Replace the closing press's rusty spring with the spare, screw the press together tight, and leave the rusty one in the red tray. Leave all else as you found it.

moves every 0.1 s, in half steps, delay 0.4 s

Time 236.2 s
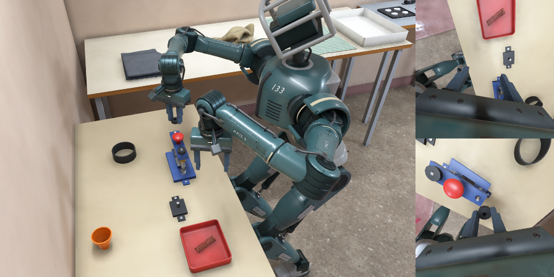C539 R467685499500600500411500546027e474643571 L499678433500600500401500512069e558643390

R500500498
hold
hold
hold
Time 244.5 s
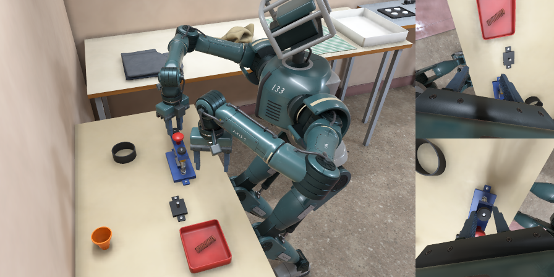C539 R467692495500600500560500580035e475640569 L499678433500600500401500512069e558644390

R500500500500464498485
R500500500500494500500
R500500500500518500500
R500500502500556500500
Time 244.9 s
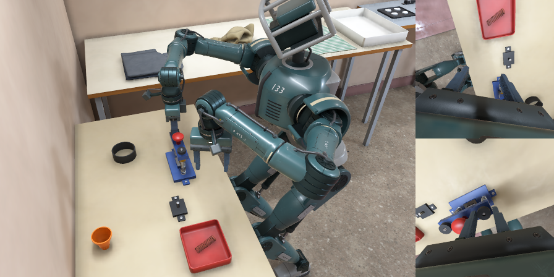C539 R467692495500600500476500597035e474644569 L499678433500600500401500512069e558643390

R500500502500592500500e506480502
R498500502502608502500
R498500504502612502490
R498500504502614500500
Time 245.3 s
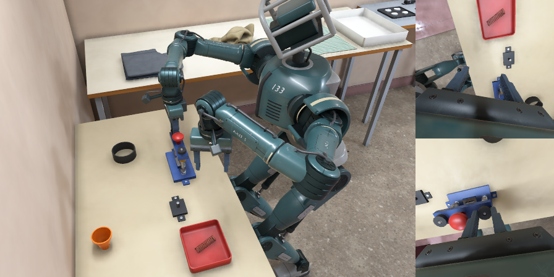C539 R467692495500600500478500598028e474644569 L499678433500600500401500511069e558643390

R500500504502614500500
R500500504502612502500
R500500504502614500500e508476500
R500500504502612500500
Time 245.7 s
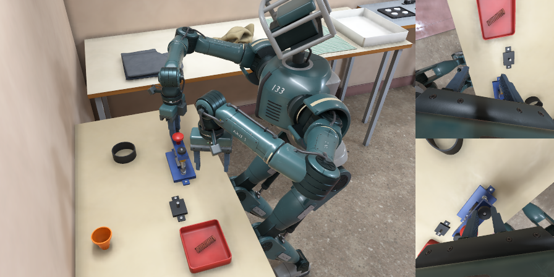C539 R467692495500600500553500585028e475640569 L499678433500600500401500511069e558644390

R500500504502614502500
R500500504502614502500
R500500504502614500500
R500500504502614500500
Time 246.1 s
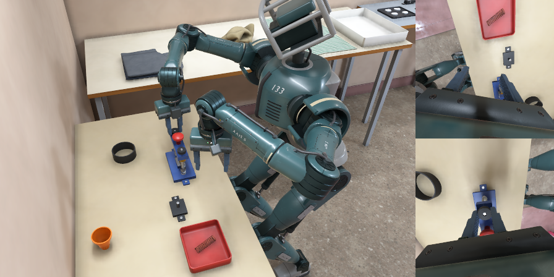C539 R467692494500600499598500518027e476636569 L499678433500600500401500512069e558644390

R500500504504612500500e512472493
R500500504504612500500
R500500504504614502500
R500500504504614502500
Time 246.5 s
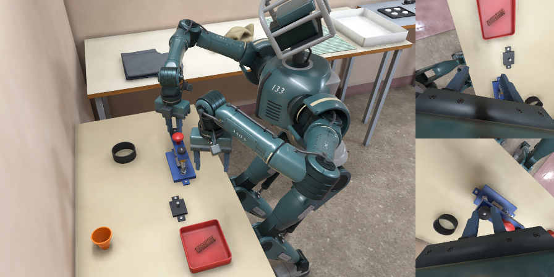C539 R467692494500600499580499440027e478633569 L499678433500600500401500512069e558644390

R500500506504612500500
R500500506504614500500e518470489
R500500506504612500500
R500500504504612500500
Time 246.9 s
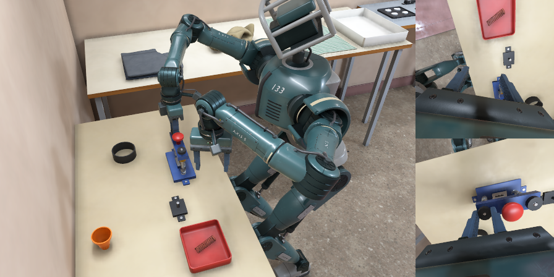C539 R467692494500600499511499401027e480627568 L499678433500600500401500512069e558643390

R500500506504614500500
R500500506502614500500
R500500506502606500500
R500500506502568500500
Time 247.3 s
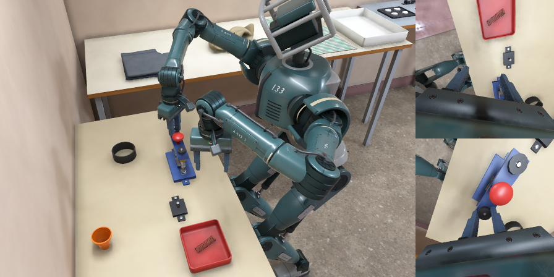C539 R467692494500600499443499418027e483623567 L499678433500600500401500511069e558644390

hold
hold
hold
R498500506502494500510
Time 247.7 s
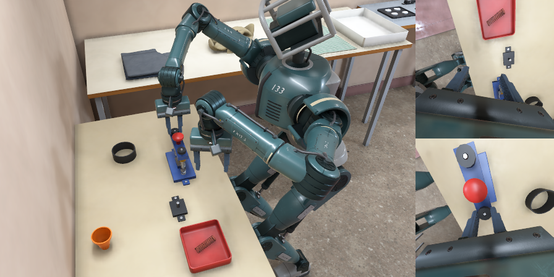C539 R467692494500600499401499485027e486617564 L499678433500600500401500511069e558644390

R498500506502480500508
R500500502502446498500
R502500500502410498500
R500502500500394500500
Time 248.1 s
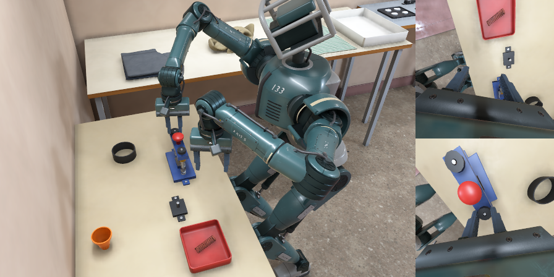C539 R467692494500600499400500495027e487617564 L499678433500600500401500512069e558643390

R500500500500390500500e486522509
R500500500500388498500
R500500498500390498500
R500500500500390500500
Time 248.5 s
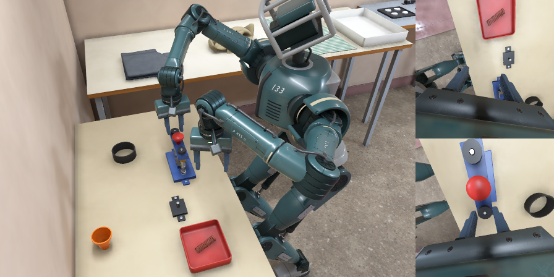C539 R467692495500600500414500449035e484621566 L499678433500600500401500512069e558644390

R500500500498388500500
R500500500498390498500
R500502500500392498500e490518502
R500500500500390500500
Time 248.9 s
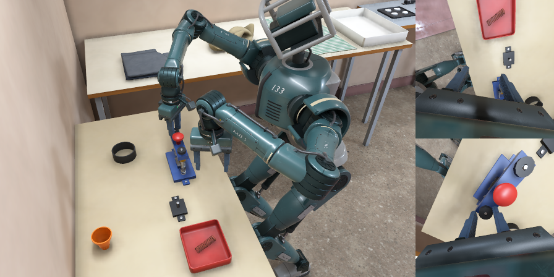C539 R467692495500600500479500402035e481627567 L499678433500600500401500511069e558644390

R500500500500390500500
R500500500500390498500
R500500500500388498500
R500500498498388500500
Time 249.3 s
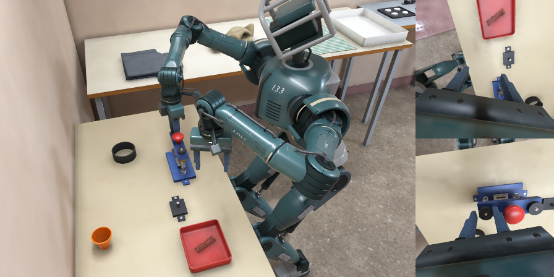C539 R467692495500600500558500418035e478631569 L499678433500600500401500512069e558643390

R500500498498390500500e496512502
R500500500500390498500
R502500500500390498500
R500502500500390500500
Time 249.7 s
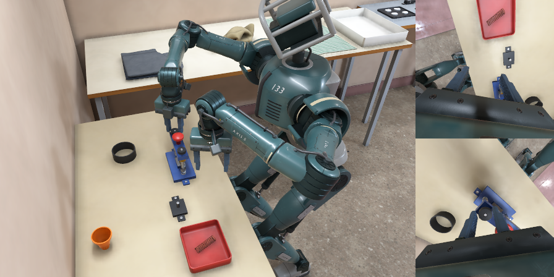C539 R467692495500600500597500477035e477635569 L499678433500600500401500512069e558643390

R500500502500390500500
R500500500500388498500
R500500500500390498500e498508500
R500500500500390500500
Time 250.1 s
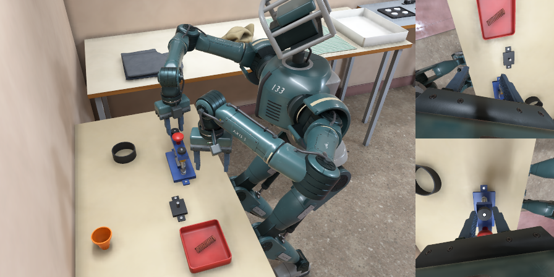C539 R467692495500600500577500564035e475640569 L499678433500600500401500511069e558644390

R500500500498390500500
R500500500500390498500
R500500500500396498500
R500500498500426500500
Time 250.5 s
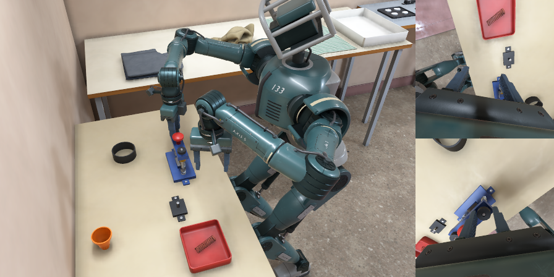C539 R467692495500600500505500600035e474642569 L499678433500600500401500512069e558644390

R500500500500464500485
R502500500500494500500
R500500500500518500500
R498500502500558500500
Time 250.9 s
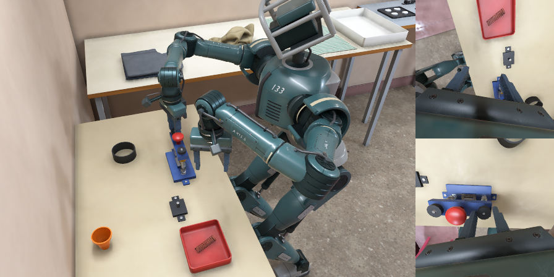C539 R467692495500600500439500579035e474645569 L499678433500600500401500512069e558644390

R498500502500594502500e504482502
R498500502502610502500
R498500502502614500490
R498502502502614500500
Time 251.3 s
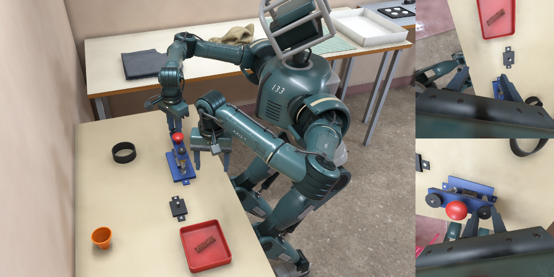C539 R467692495500600500435500576028e474646569 L499678433500600500401500512069e558644390

R498502504502614502500
R498502504502614502500
R498500504502614500500e506478500
R498500504502616500500
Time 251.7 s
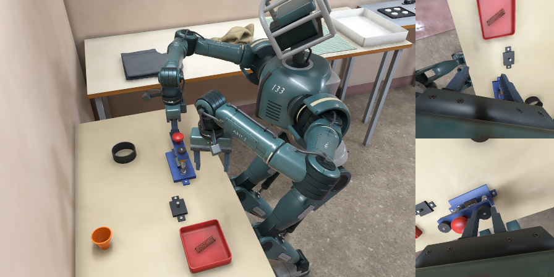C539 R467692495500600500509500600027e474642569 L499678433500600500401500512069e558644390

R498502506502616502500
R500502506502616500500
R500502506502612500500e508478498
R500502506504614500500
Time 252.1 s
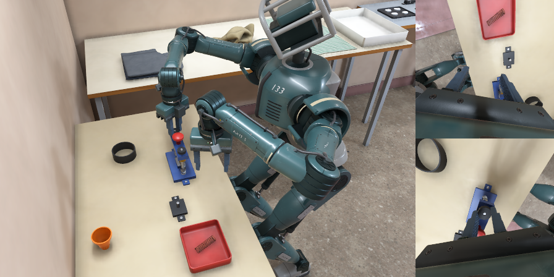C539 R467692494500600499580500560027e475639569 L499678433500600500401500512069e558643390

R500502506504614500500
R500502506504614500500
R500502506502614500500
R500502506504614500500e512474495
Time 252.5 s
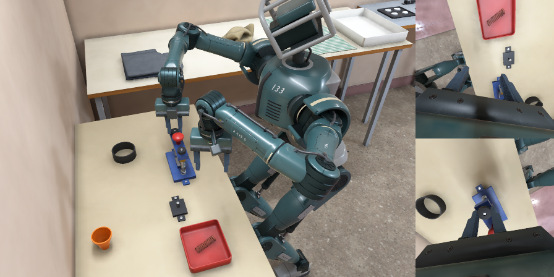C539 R467692494500600499598500481027e477635569 L499678433500600500401500512069e558644390

R502502506504614500500
R502502506504614500500
R502502506504612500500
R502502506504614500500e516470489
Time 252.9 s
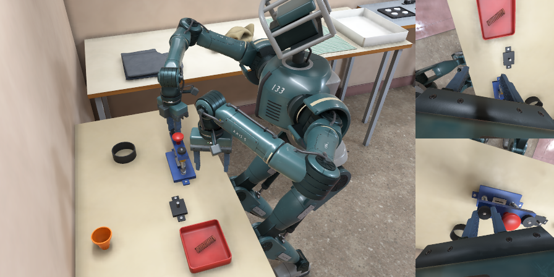C539 R466692494500600499560499420027e478632569 L499678433500600500401500511069e558643390

R502502504504616500500
R502502504504612500500
R500502504502614500500
R500502504502614500500
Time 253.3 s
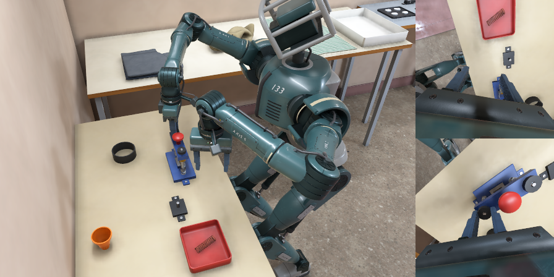C539 R466692494500600499482499402027e480627568 L499678433500600500401500512069e558643390

R500502504502606500500
R500500504502568500500
R500500504502528498500
hold
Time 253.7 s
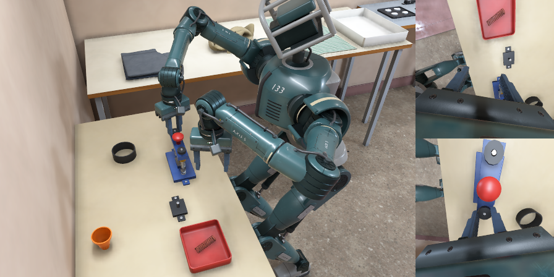C539 R467692495499600499410499457027e485619565 L499678433500600500401500512069e558643390

hold
R500500504502492500510
R500500504502478500508
R500500502502444498500
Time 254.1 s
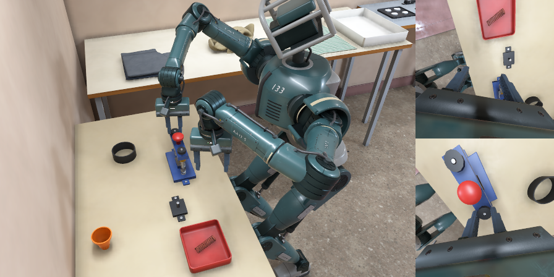C539 R467692495500600499400500496027e486617564 L499678433500600500401500512069e558643390

R500502500500410498500
R500502500500394498500e486522509
R500500500500390500500
R500498498500390500500
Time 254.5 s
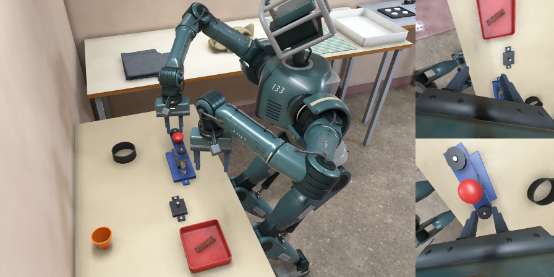C539 R467692495500600500401500483035e485619565 L499678433500600500401500512069e558643390

R500500500500388498500
R500502500500390498500
R500500500498388498500
R500500500498388498500
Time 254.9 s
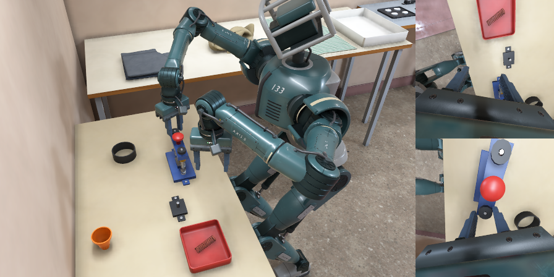C539 R467692495500600500442500419035e482624567 L499678433500600500401500511069e558644390

R500500500500390500500e492518504
R500500500500390500500
R502500500500390500500
R500502500500390498500
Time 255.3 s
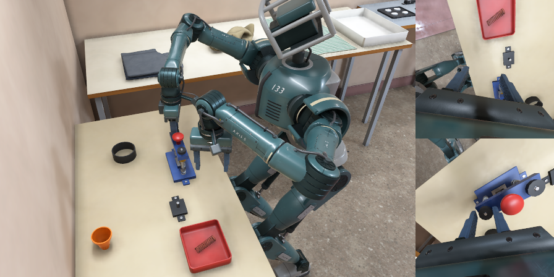C539 R467692495500600500510500400035e479629568 L499678433500600500401500512069e558643390

R500500498500390498500
R500500500500388498500e494514502
R500500500498388498500
R500500500498390500500
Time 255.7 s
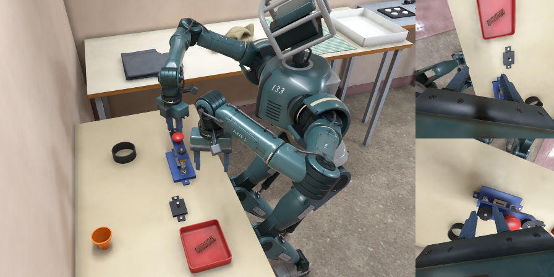C539 R467692495500600500586500448035e477635569 L499678433500600500401500512069e558644390

R500500500500390500500
R500500500500388500500
R500500500500390498500
R500502500500390498500e496514500
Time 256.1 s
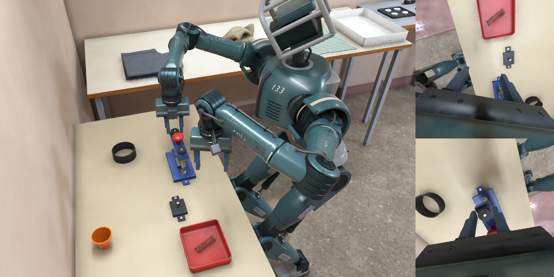C539 R467692495500600500596500528035e475638569 L499678433500600500401500512069e558643390

R500500500500388498500
R500500500500388500500
R500500500498388500500
R500500500500390498500
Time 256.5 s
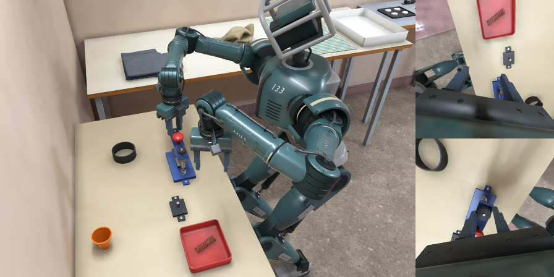C539 R467692495500600500554500584035e474642569 L499678433500600500401500512069e558643390

R500500500500396500500e498508498
R502500498500428500500
R500500500500464500485
R500500500500494500500
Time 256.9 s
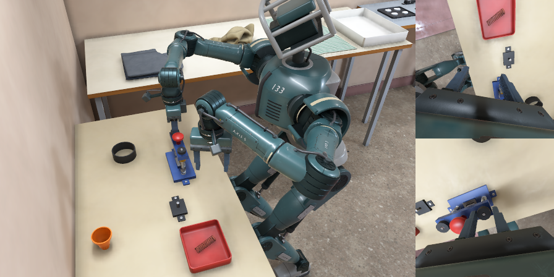C539 R467692495500600500465500594035e473646569 L499678433500600500401500512069e558643390

R500500500500518500500
R498500502500556500500
R498500502502592500500
R498500502502610500500e504484500
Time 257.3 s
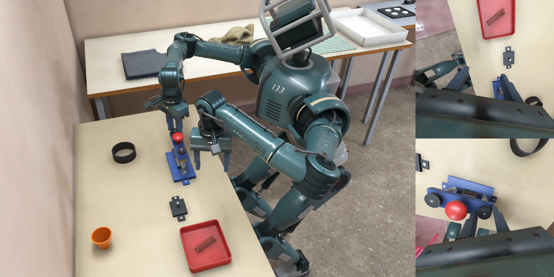C539 R467692495500600500428500569031e473646569 L499678433500600500401500512069e558643390

R498500502500614502490
R498500502502612502500
R498500504502614502500
R498500504502614502500e506478502
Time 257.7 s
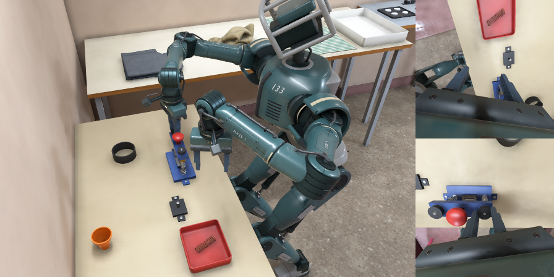C539 R467692495500600500459500591028e473645569 L499678433500600500401500511069e558643390

R498500504502614502500
R498500504502614502500
R500500504502614502500
R500500506502614502500e508478500
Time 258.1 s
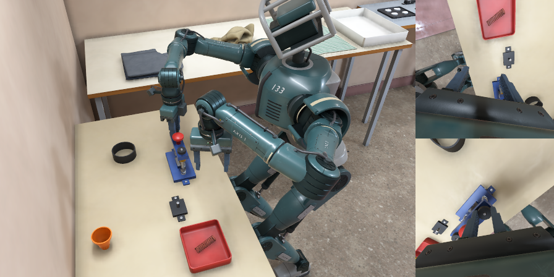C539 R467692494500600500549500587027e475641569 L499678433500600500401500511069e558643390

R500500506502614500500
R500500506502612500500
R500500506502612500500
R500500506502612500500e510474496
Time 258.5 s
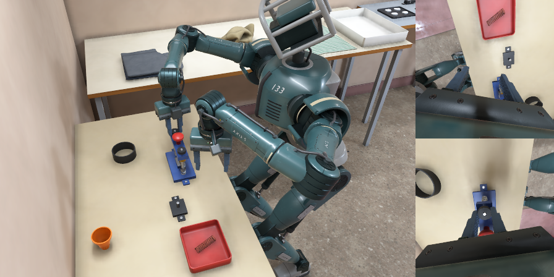C539 R467692494500600499595500532027e475639569 L499678433500600500401500512069e558643390

R500500506504614500500
R500500506504614500500
R502500506504614500500
R502500506504612500500
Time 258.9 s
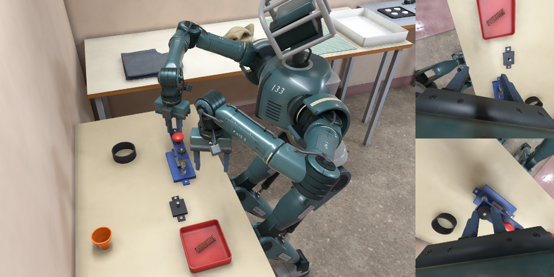C539 R467692494500600499587500451027e477635569 L499678433500600500401500511069e558644390

R502500506504614500500
R502500506504614500500e516470489
R502500504504614500500
R502500504504612500500
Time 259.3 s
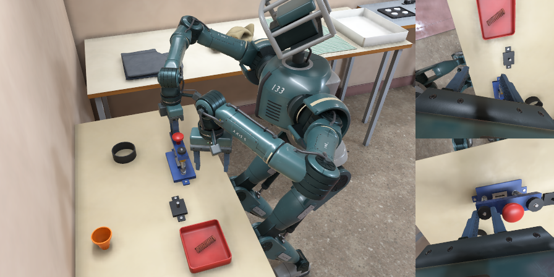C539 R466693494500600499512499401027e479629568 L499678433500600500401500512069e558643390

R500500504502612500500
R500500504502612500500
R500500504502606500500e521470485
R500500504502566500500
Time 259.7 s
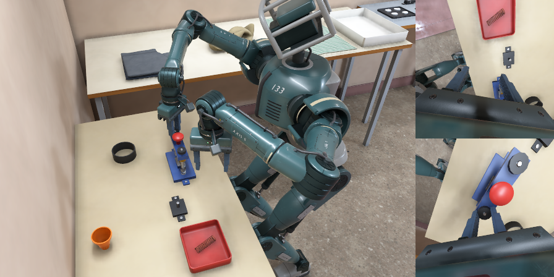C539 R466693494499600499442499418027e482624567 L499678433500600500401500512069e558643390

R500500504502526498500
hold
hold
R500500504502494500510
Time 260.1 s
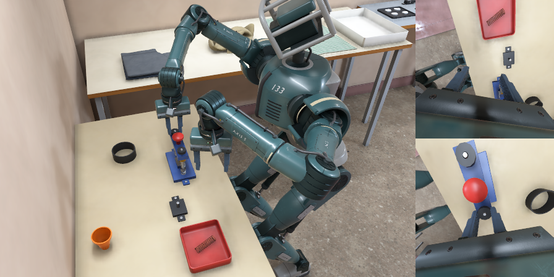C539 R467693495499600499400499491027e486618564 L499678433500600500401500512069e558643390

R500500504502480500508
R500500502500444498500
R500502500500408498500
R500500498500392498500
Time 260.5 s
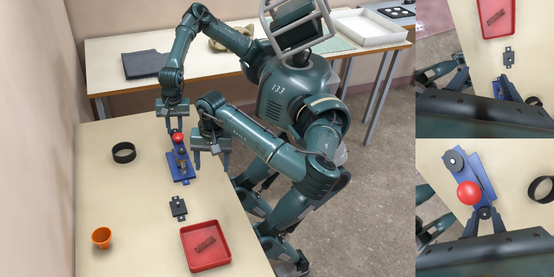C539 R467693495500600500400500495028e486618564 L499678433500600500401500512069e558643390

R500500500500390498500
R500500500500390500500
R500500500500390500500
R500500498500390498500
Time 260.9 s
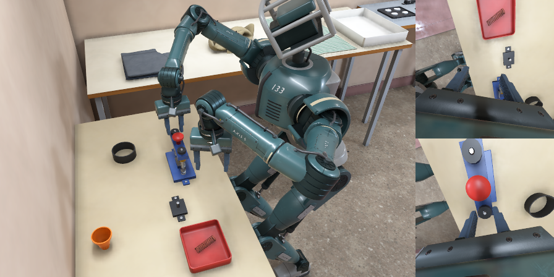C539 R467693495500600500414500448035e483622566 L499678433500600500401500512069e558643390

R500500500500390498500e490520504
R500500500498390500500
R502500500498388500500
R500502500500388498500
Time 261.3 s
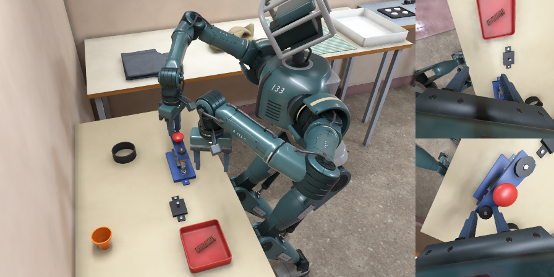C539 R467693495500600500470500405035e480627567 L499678433500600500401500512069e558643390

R500500500500390498500
R500500500500390500500
R500500500500390500500e494514500
R500500500500388498500
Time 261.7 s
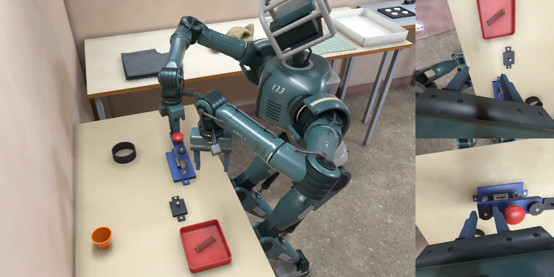C539 R467693495500600500558500418035e478633569 L499678433500600500401500511069e558644390

R500500498500390498500
R500500500498390498500
R500500500498390500500
R500500500500390500500e498510500
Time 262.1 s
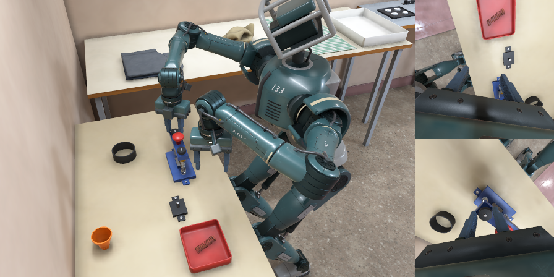C539 R467693495500600500599500487035e476637569 L499678433500600500401500512069e558643390

R500500500500390500500
R500500500500390498500
R500500500500388498500
R500502500500390500500
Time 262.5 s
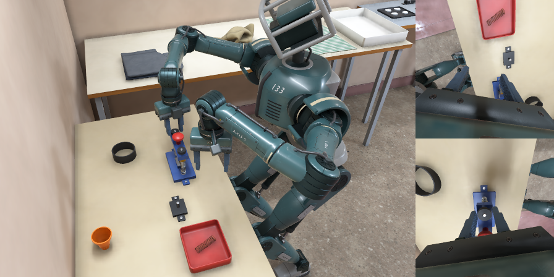C539 R467693495500600500583500556035e475640569 L499678433500600500401500512069e558643390

R502500500500390500500
R500500500500390498500e498508500
R500500498500394498500
R500500500500426500500
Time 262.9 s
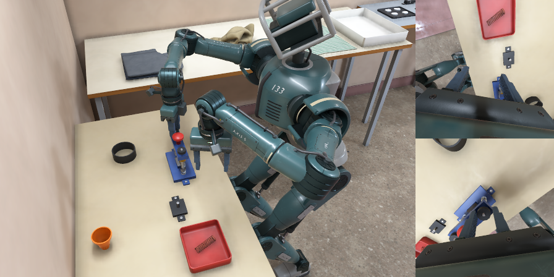C539 R467693495500600500515500599035e474643569 L499678433500600500401500511069e558644390

R500500500500464500479
R500500500500494500500
R500500500500518500500
R500500502500554500500
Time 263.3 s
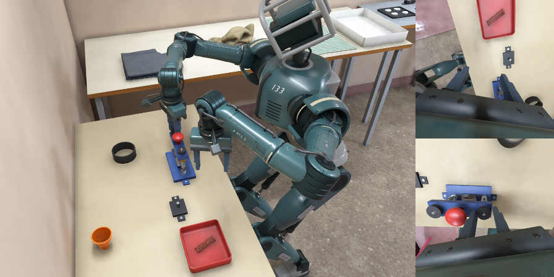C539 R467693495500600500434500575035e473646569 L499678433500600500401500512069e558644390

R500500502500588500500
R498500502500604502500
R498500502502606502500e504482502
R498500502502608500500
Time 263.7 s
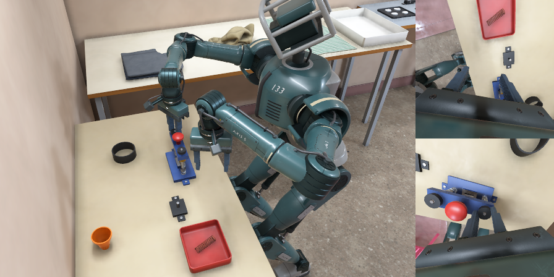C539 R467693495500600500436500577028e473646569 L499678433500600500401500512069e558644390

R498502504502608500500
R498500504502606500500
R498500504502610500500e506480500
R498500504502608502500
